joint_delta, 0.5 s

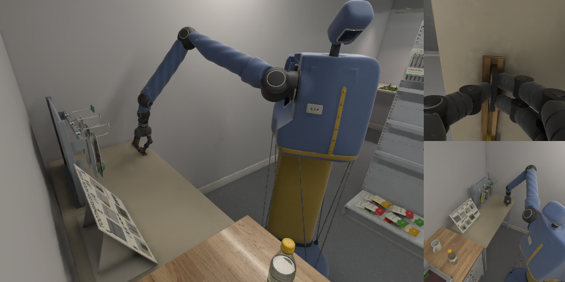R joints 38 121 -102 94 -31 8 109, 24 -1044 860, -8 -19 -98, 80 -60 5, 2, tips 0 -14 176, 15 11 178, -15 11 178. Torso joints 748. Base. Camera 1246 -245 1582, -87 -23 -43, -26 96 2

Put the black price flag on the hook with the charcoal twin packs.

R492517519509487508497498t500515494i500490497m500490495 B500500500
